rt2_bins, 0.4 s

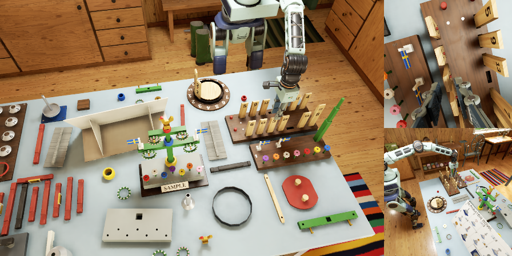R 716 -63 142, 0 0 -100, -100 2 0, 26. Base. Camera 1403 -585 1108, -57 12 -81, 20 98 0

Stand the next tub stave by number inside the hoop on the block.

0 129 129 104 128 128 130 207 128 128 128
